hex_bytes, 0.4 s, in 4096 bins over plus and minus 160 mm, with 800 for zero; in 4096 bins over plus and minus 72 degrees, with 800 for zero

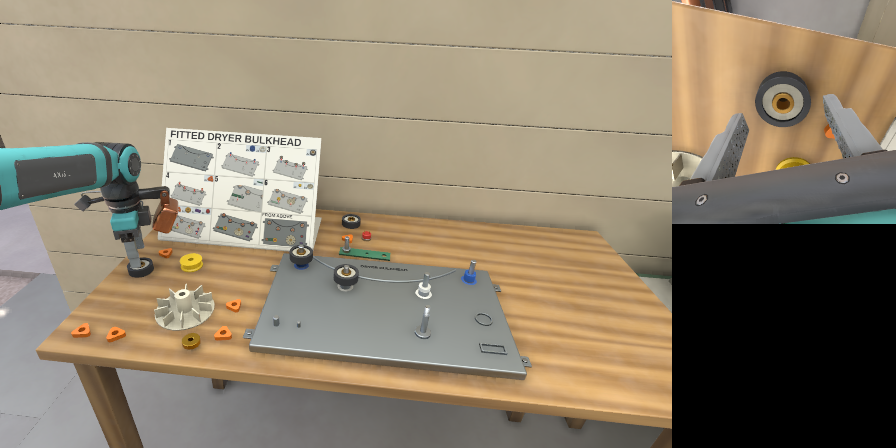R -447 544 771, 0 100 0, -31 0 95, 70. Camera 595, 2 50 86, 100 -4 0

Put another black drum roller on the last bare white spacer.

8077EE9098008008005CC
